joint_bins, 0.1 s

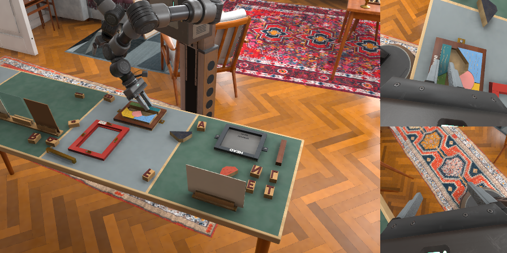R joints 111 2 -132 134 -74 11 125, 350 -261 90, -4 -57 -82, -100 8 0, 110. L joints 103 1 -141 95 -74 22 107, 460 260 35, -24 54 -81, 91 41 1, 22. Torso joints 725. Base. Camera 1228 1342 959, -54 -57 -62, -73 69 0

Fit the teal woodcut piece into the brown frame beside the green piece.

128 128 128 128 128 128 128 255 128 128 128 128 128 128 128 74 128 128 128 128
